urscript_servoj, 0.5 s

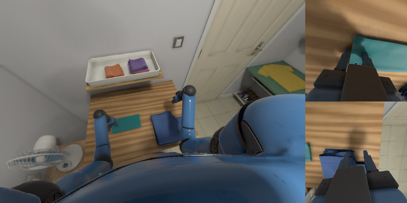R joints 19 4 117 10 -103 -25, 491 -316 943, 34 6 -94, 17 -99 0, 45. L joints 5 8 84 5 -92 -5, 483 233 777, 0 -10 -100, 0 -100 10, 43. Torso joints 717. Base. Camera 98 -18 1630, 53 -14 -84, -26 -97 0
servoj([0.3255, 0.0715, 2.0374, 0.1662, -1.7949, -0.4347]) # right
rq_move(134) # right
servoj([0.0948, 0.1385, 1.4624, 0.0955, -1.6114, -0.0922]) # left
rq_move(139) # left
set_torso([0.717])
set_base([0.000, 0.000, 0.0000])

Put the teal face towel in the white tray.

servoj([0.3246, 0.0722, 2.0367, 0.1657, -1.7951, -0.4341]) # right
servoj([0.0993, 0.1420, 1.4517, 0.1129, -1.6106, -0.0965]) # left
rq_move(170) # left
set_base([0.000, 0.000, 0.0002])
